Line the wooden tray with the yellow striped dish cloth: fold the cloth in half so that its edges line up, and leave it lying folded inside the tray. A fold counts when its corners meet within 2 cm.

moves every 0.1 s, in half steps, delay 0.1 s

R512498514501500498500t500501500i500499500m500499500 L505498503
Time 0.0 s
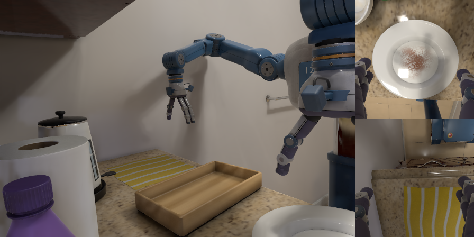C508 R499531494502600504559502419126t500425646i512574647m488574647e553449554 L551532326500600500442500581126t500575645i512426647m488426647e616439372

R508500517500510496500t500512500i500488500m500488500
R495508509498520499500
R487512502497526501500t500511499i500489499m500489499
R487512499497528501500t500507499i500490499m500490499
R485512498497528501500t500506500i500489500m500489500
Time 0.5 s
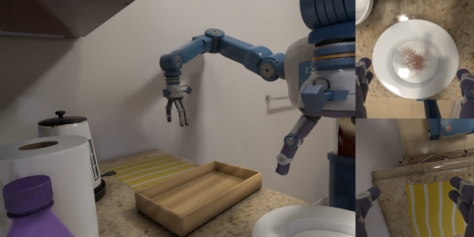C508 R496534493503600503544501410102t500439645i512559647m488559647e551445548 L551531326500600500442500581126t500575645i512426647m488426647e616439372

R485512498497528501500t500506500i500488500m500488500
R485514498499528502500t500506500i500488500m500488500
R485514498499528502500t500507500i500488500m500488500
R485512498497528501500t500508500i500488500m500488500
R483512497497528501500t500509500i500488500m500488500
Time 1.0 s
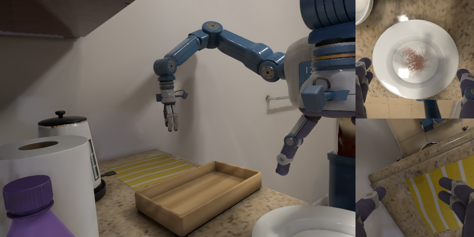C508 R489538489502600500520500402075t500449646i512541647m488541647e547441538 L551531326500600500442500581126t500575645i512426647m488426647e616439372

R483512497499528502500t500509500i500488500m500488500
R483512497499528502500t500509500i500488500m500488500
R483512497497528501500t500509500i500490500m500490500
R483514497496528502500t500511500i500495500m500495500
R483514497498528503500t500512500i500496500m500496500
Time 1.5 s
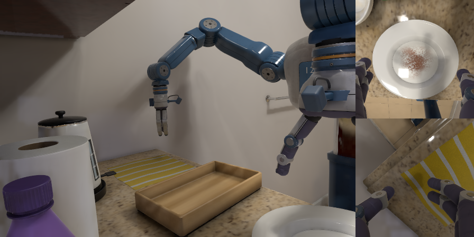C508 R482543486501600498495498400046t500463646i512526647m488526647e543440529 L551531326500600500442500581126t500575645i512426647m488426647e616439372

R483512497499528502500t500512500i500498500m500498500
R488508500499522502500t500505499i500494499m500494499
R500502504t500516495i500486496m500486496
Rt500506499i500496499m500496499
Rt500500501i500504501m500504501
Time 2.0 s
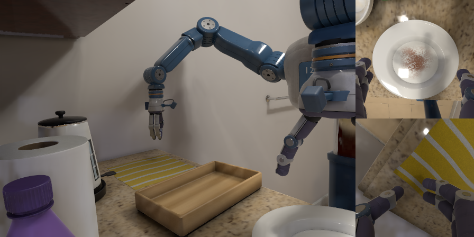C508 R478545484499600497480497402018t500480643i512516644m488516644e541441525 L551531326500600500442500581126t500575645i512426647m488426647e616439372

hold
hold
hold
R508496510
R510494511i500501500m500501500
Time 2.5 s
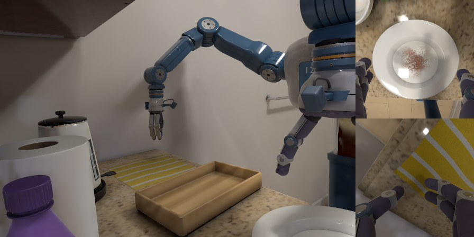C508 R478545484499600497480497402031t500475645i512523646m488523646e541441525 L551531326500600500442500581126t500575645i512426647m488426647e616439372

hold
hold
hold
R513518517
R518540525
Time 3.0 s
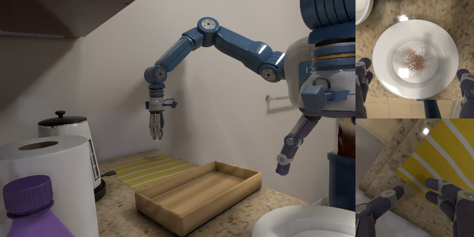C508 R479546484499600497480497402032t500475645i512524647m488524647e541442526 L551531326500600500442500581126t500575645i512426647m488426647e616439372

R520550529
R518550528
R515550521
R514548516
R510530511
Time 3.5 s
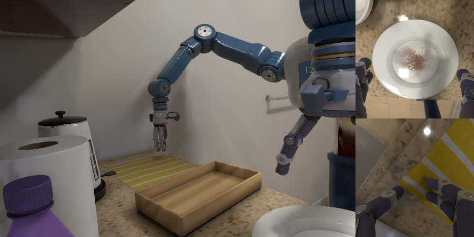C508 R481561488499600497480497402032t500475645i512524647m488524647e537448527 L551531326500600500442500581126t500575645i512426647m488426647e616439372

R508514510
R508506510
R510504511
hold
hold
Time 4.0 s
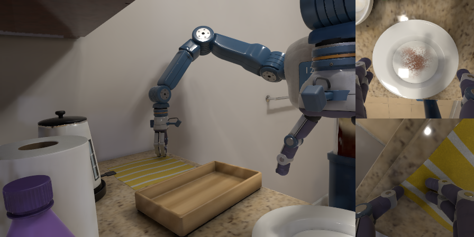C508 R481564488499600497480497402032t500475645i512524647m488524647e536450526 L551531326500600500442500581126t500575645i512426647m488426647e616439372

hold
R508498510
R508500510
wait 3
R508498510
hold
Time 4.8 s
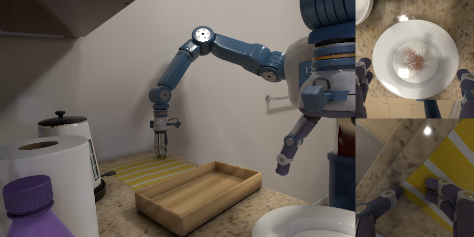C508 R481565488499600497480497402032t500475645i512524647m488524647e536450525 L551531326500600500442500581126t500575645i512426647m488426647e616439372

R508498510
hold
R510496511
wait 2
R508498510
hold
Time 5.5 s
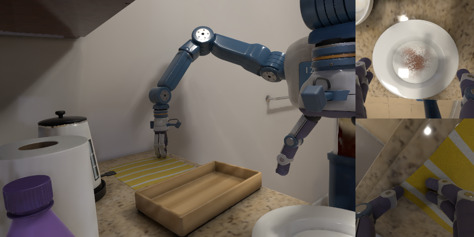C508 R481565488499600497480497402032t500475645i512524647m488524647e536450525 L551531326500600500442500581126t500575645i512426647m488426647e616439372

R508498510
hold
hold
R507498507
R507500504t500503499i500497499m500497499
R507500504t500504500i500495500m500495500
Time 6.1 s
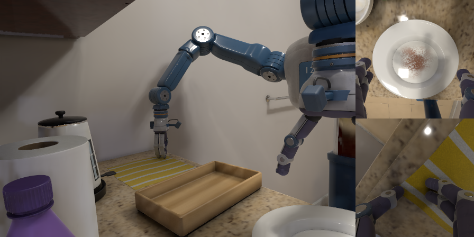C508 R481565488499600497480497402032t500475645i512524646m488524646e535450524 L551531326500600500442500581126t500575645i512426647m488426647e616439372

R508498502t500504500
R508498502t500503501i500496501m500496501
R505498503t500504500i500496500m500496500
R505498503i500495500m500495500
R506500501t500504500i500495500m500495500
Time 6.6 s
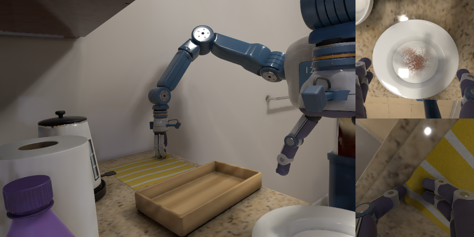C508 R481565486499600497480497402020t500480645i512518647m488518647e535450522 L551531326500600500442500581126t500575645i512426647m488426647e616439372

R506498501t500504500i500495500m500495500
R507498504i500495500m500495500
R507498504t500504501i500495500m500495500
R507498504t500504501i500495500m500495500
R507498504t500504500i500495500m500495500
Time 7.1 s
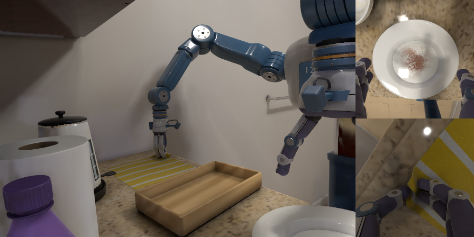C508 R481565485499600497480497402007t500486645i512510647m488511647e535449520 L551531326500600500442500581126t500575645i512426647m488426647e616439372

Rt500505500i500495500m500495500
Rt500505500i500495500m500495500
Ri500495500m500495500
Rt500505500i500494500m500494500
R507500511t500502499i500498499m500498499
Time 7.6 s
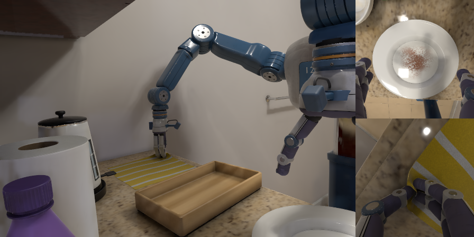C508 R481565484499600497480497402000t500491646i512505647m488505647e535449519 L551531326500600500442500581126t500575645i512426647m488426647e616439372

Rt500507497i500494497m500494497
Rt500512495i500490496m500490496
R501494505500494496500t500514494i500489495m500489495
R494484494500480488500
R491474485499470486500
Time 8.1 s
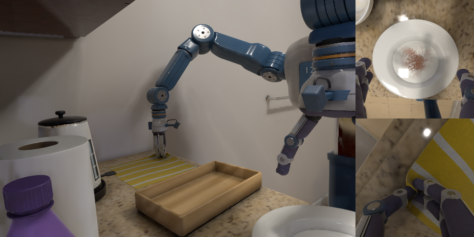C508 R480564483503600497487497401000t500492646i512504647m488504647e534449516 L551531326500600500442500581126t500575645i512426647m488426647e616440372

R490470478498466485500
R489468479498466485500
R491468480496464484500
R495476485497472486500
hold
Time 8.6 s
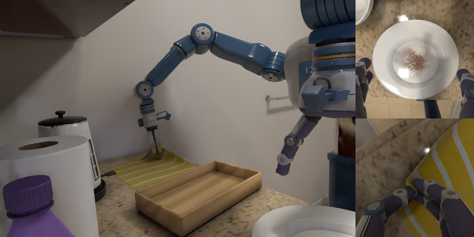C508 R476557476518598497517494402000t500492646i512504647m488504647e532452504 L551531326500600500442500581126t500575645i512426647m488426647e616439372

hold
R504496509
hold
hold
hold
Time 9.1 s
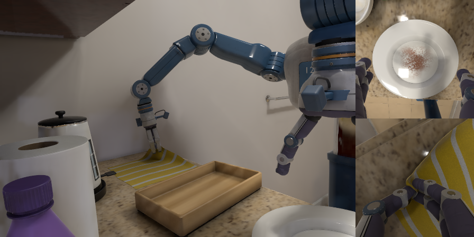C508 R476557476519598497518494402000t500492646i512504647m488504647e531452503 L551531326500600500442500581126t500575645i512426647m488426647e616439372

R506492494500484500500
R505486480501468498500
R505482473501462498500
R506482471499462497500
R507484474499464497500
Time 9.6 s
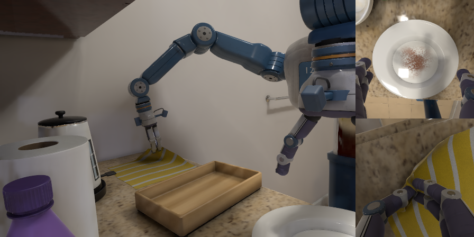C508 R476554469521598502543493410000t500492646i512504647m488504647e532452496 L551531326500600500442500581126t500575645i512426647m488426647e616439372

R507486474498464499500
R507484474498462499500
R507482474499462497500
R505482473499462497500
R505484473499462497500
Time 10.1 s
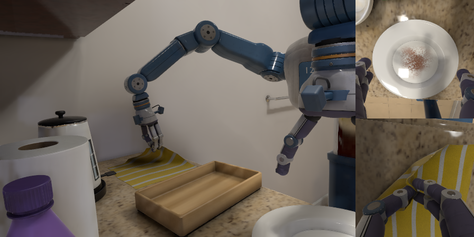C508 R476551461521597508572490431000t500492646i512504647m488504647e533452487 L551531326500600500442500581126t500575645i512426647m488426647e616439372

R507486474499462497500
R508486475498464496500
R511486474498462496500
R515488476498462499500
R511490481500470512500
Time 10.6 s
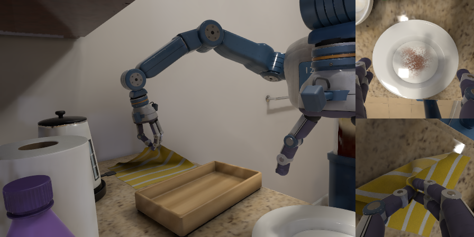C508 R476547452519597514591488461000t500492646i512504647m488504647e535453478 L551531326500600500442500581126t500575645i512426647m488426647e616439372

R514492488503476523500
R519494493502480527500
R517494492501480529500
R515494491500478531500
R513496489501478529500
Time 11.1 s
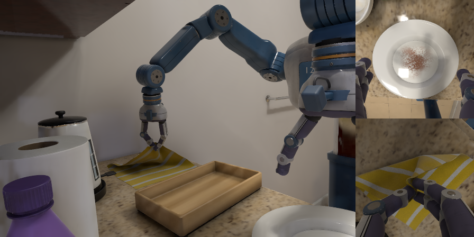C508 R479546448492598516598511482000t500492646i512504647m488504647e544440476 L551531326500600500442500581126t500575645i512426647m488426647e616439372

R513496489501480529500
R515496491501480529500
R517496492501478529500
R517496492503478530500
R516496493503478530500
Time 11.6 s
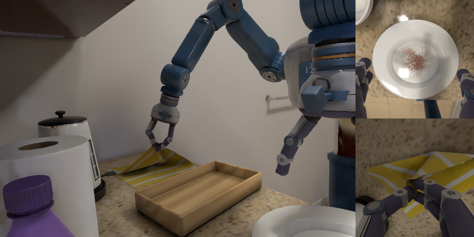C508 R481546444463592513593537502000t500492646i512504647m488504647e553432472 L551531326500600500442500581126t500575645i512426647m488426647e616439372

R516496493503480523500
R514496497502488501500
R513498498501496479500
R512500500500500465500
R512500500500500462500
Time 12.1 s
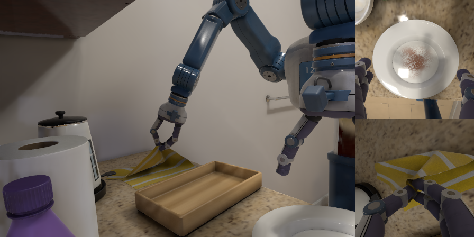C508 R484545442467594511594532511000t500492646i512504647m488504647e554431471 L551531326500600500442500581126t500575645i512426647m488426647e616439372

R513498498501500463500
R513496498503500464500
R514498499501500463500
R513498498501502463500
R512500500501502463500
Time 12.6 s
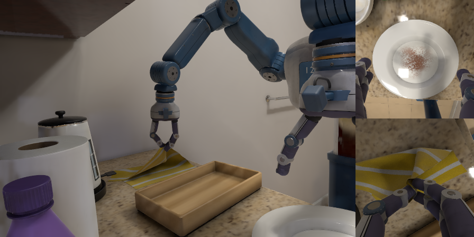C508 R488545440500599512599499510000t500492646i512504647m488504647e547438472 L551531326500600500442500581126t500575645i512426647m488426647e616439372

R513500501503500464500
R514500499502500466500
R516500500501500468500
R514500504501500479500
hold
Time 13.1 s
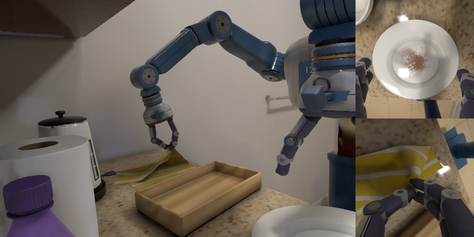C508 R491546439528595514595470510000t500492646i512504647m488504647e540450471 L551531326500600500442500581126t500575645i512426647m488426647e616439372

hold
hold
hold
R523514512499500509500
R545532523500500519500
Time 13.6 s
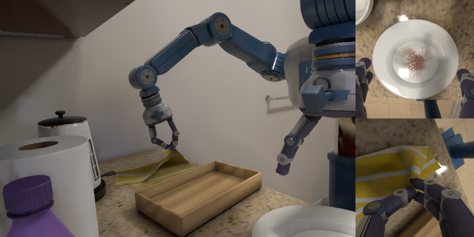C508 R493547440527595513595472510000t500492646i512504647m488504647e541448471 L551532326500600500442500581126t500575645i512426647m488426647e616439372

R554536526499498525500
R556538527499498525500
R554538526499498525500
R549534523498498522500
R533522515499500513500
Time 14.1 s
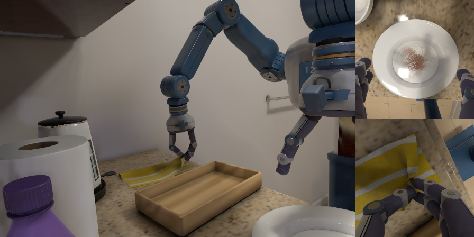C508 R506558446504599512599494512000t500492646i512504647m488504647e549436472 L551531326500600500442500581126t500575645i512426647m488426647e616440372

R514506508500500504500
hold
hold
hold
hold
R523516512501500510500
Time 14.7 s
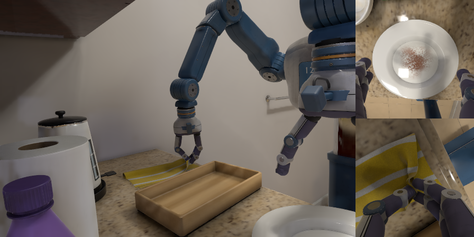C508 R507559447503599512599496512000t500492646i512504647m488504647e549435472 L551531326500600500442500581126t500575645i512426647m488426647e616439372

R541530521500500519500
R535522516
R515506509499498506500
hold
R500500504500500500500
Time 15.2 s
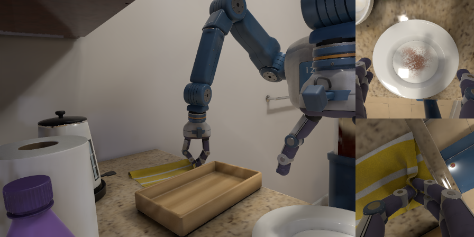C508 R513563449494599512599505513000t500492646i512504647m488504647e552434469 L551531326500600500442500581126t500575645i512426647m488426647e616439372

hold
hold
R502496504t500512494
R502494504t500503497i500499498m500500498
Rt500486500i500517500m500517500
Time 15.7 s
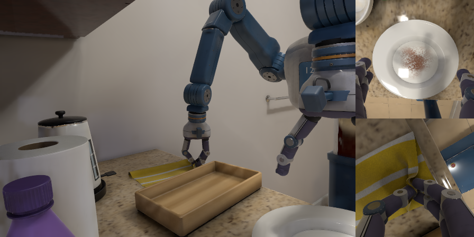C508 R512563449494599512599504513000t500492646i512504647m488504647e552434469 L551531326500600500442500581126t500575645i512426647m488426647e616439372

R502496504t500474500i500529500m500529500
Rt500473500i500529500m500528500
R502496504t500483500i500518500
R502496504
R502490504
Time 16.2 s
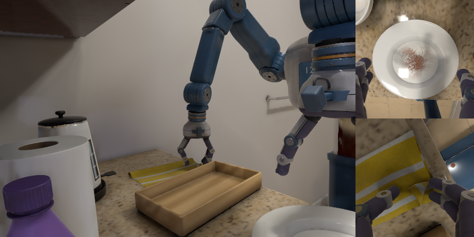C508 R512563449494599512599504513050t500465646i512533647m488533647e552433469 L551531326500600500442500581126t500575645i512426647m488426647e616439372

R498468503
R493446503497508501500
R491444506488542497500
R492456509479578496500
R489476510480596497500
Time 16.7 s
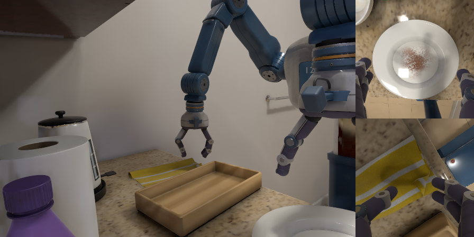C508 R511553449497600506600503492052t500464646i512534647m488534646e553427480 L551531326500600500442500581126t500575645i512426647m488426647e616439372

R489490510489602498500
R490498508496602500500
R491500506500604500500
R491500506500606500500
R490500508500606500500
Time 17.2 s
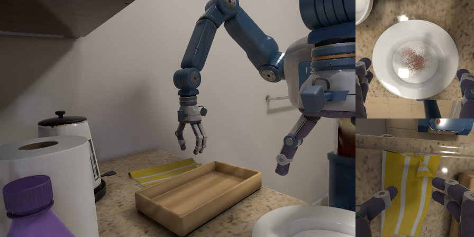C508 R508551450500600499552500415052t500464646i512534647m488534646e550428486 L551532326500600500442500581126t500575645i512426647m488426647e616439372

R489502510500606500500
R492502509500604500500
R491502506502604501500
R491502506502604501500
R490500508501606498500
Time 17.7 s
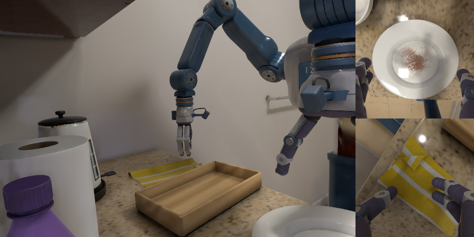C508 R505552451500600500458500409052t500464646i512534647m488534646e548430486 L551531326500600500442500581126t500575645i512426647m488426647e616439372

R490500508499604497500
R492502509502606497500
R492502509502604497500
R490500508502606497500
R490500508502596497500
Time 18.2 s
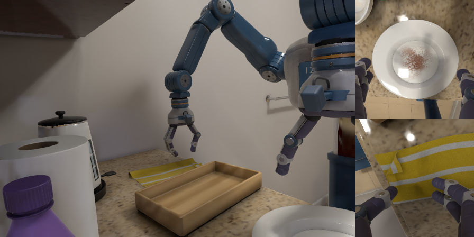C508 R502553451503600500401503483052t500464646i512534647m488534646e546432488 L551531326500600500442500581126t500575645i512426647m488426647e616439372

R496500507501560498500
hold
R503498507500504500500
hold
R501500505t500501500m500499500
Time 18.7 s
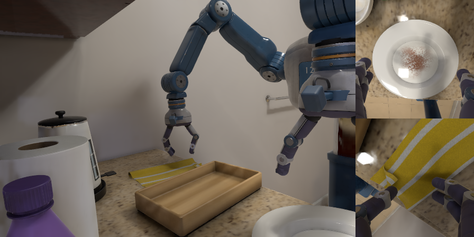C508 R500553452505600498402505520052t500464646i512534647m488534646e545433489 L551531326500600500442500581126t500575645i512426647m488426647e616439372

R494514506500498500500
R487528506500496500500
R487538506502496501500
R492538505
R500526504
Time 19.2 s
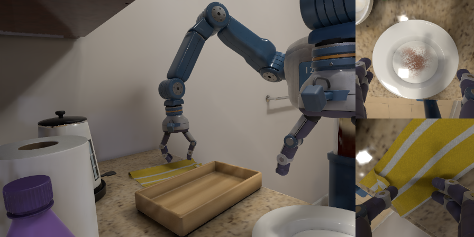C508 R498561452505600499402505517051t500465646i512534647m488534646e541439486 L551531326500600500442500581126t500575645i512426647m488426647e616439372

R504514505
R503508507
R503508507t500497500i500502500m500503500
R504506505
R507502504t500495500i500504500m500505500
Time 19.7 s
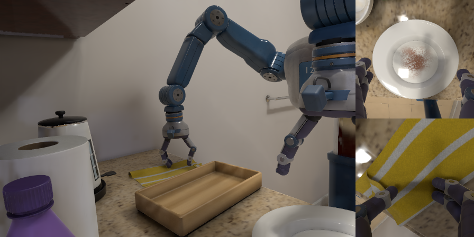C508 R498564452505600499402505517054t500463646i512535647m488535646e540441485 L551531326500600500442500581126t500575645i512426647m488426647e616439372

R507498504
R509496505499500502500t500495500i500505500m500505500
R509496505t500497500
R509498505t500495500i500506500m500505500
R509498505502500501500
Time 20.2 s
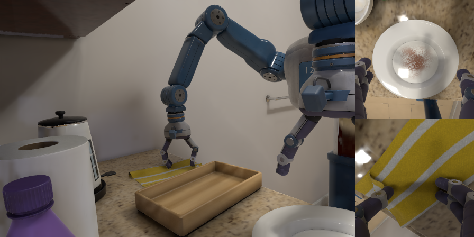C508 R499564451504600498402504517066t500458646i512541647m488541646e540440485 L551531326500600500442500581126t500575645i512426647m488426647e616439372

R507498504
hold
R504498505
hold
hold
hold
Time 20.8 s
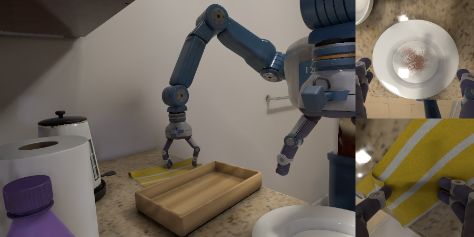C508 R500564451504600499402504517071t500455646i512544647m488543646e541440484 L551531326500600500442500581126t500575645i512426647m488426647e616439372

hold
R503496507
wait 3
R504498505501500503500t500498500i500502500m500503500
R506498506t500495500i500505500m500505500
R509498505501500503500
R509498505t500494500i500506500m500505500
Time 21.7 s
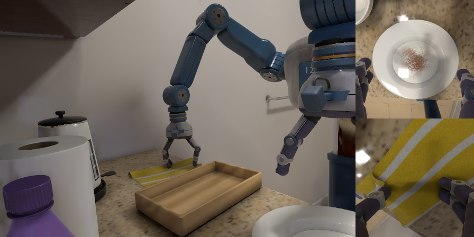C508 R501564451503600499401503517076t500452646i512546647m488546646e541439484 L551531326500600500442500581126t500575645i512426647m488426647e616439372

R509498505m500504500
R509498505502502501500t500495500i500505500m500505500
R507498504
R507498504
hold
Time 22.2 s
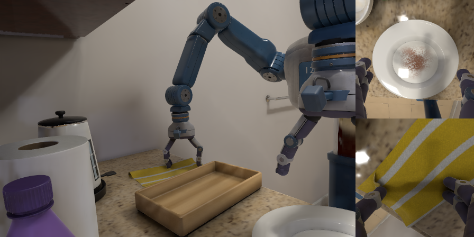C508 R502564451502600499402502517089t500446646i512553647m488552647e542438483 L551531326500600500442500581126t500575645i512426647m488426647e616439372

hold
R503498507
hold
Rt500498499i500503499m500503500
R504498505
R507498504t500495500i500505500m500505500
R509498505i500503500
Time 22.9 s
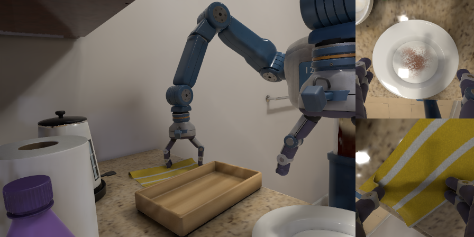C508 R503564451502600499402502517095t500444645i512556646m488556647e542438483 L551531326500600500442500581126t500575645i512426647m488426647e616439372

R509498505t500496500i500504500m500504500
R507498504t500497500i500503500m500503500
R507498504
Rm500502500
Rm500501500
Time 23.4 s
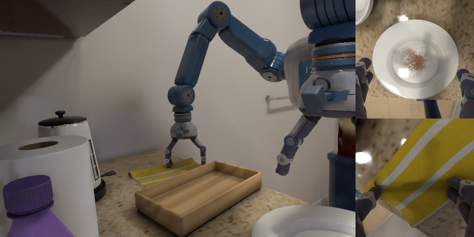C508 R504564451502600499402502517104t500438645i512560647m488560647e543438483 L551531326500600500442500581126t500575645i512426647m488426647e616439372

R503498507
hold
Rt500498500i500502500m500502500
R504498505
R507498504t500496500i500504500m500504500
hold
R506498506
hold
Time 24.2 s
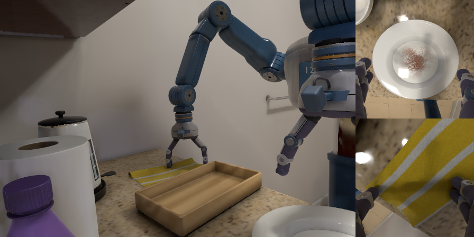C508 R505564450502600499402502517112t500434645i512564647m488564647e543437482 L551531326500600500442500581126t500575645i512426647m488426647e616439372

hold
hold
R504498505500500504500
R504500505500500507500
hold
